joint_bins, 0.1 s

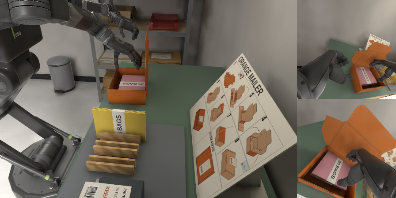R joints 110 15 -117 102 56 -63 98, 523 0 951, 9 1 -100, 99 6 9, 81, tips 15 -1 124, 21 96 126, 4 94 125, -13 95 122, -27 96 106. L joints 38 77 -42 114 92 -23 55, 485 238 1012, 15 -85 -50, -98 -18 0, 35, tips 15 -21 124, 21 -72 125, 4 -72 125, -12 -73 122, -28 -75 109. Torso joints 291. Base. Camera 703 -861 1370, -8 82 -56, 99 10 1

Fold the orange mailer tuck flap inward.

135 130 131 136 119 121 134 192 128 129 128 128 128 128 128 127 128 128 127 128 128 126 129 128 128 128 128 128 128 128 96 128 128 128 128 128 128 128 128 128 128 128 128 128 128 128 129 128 128 128
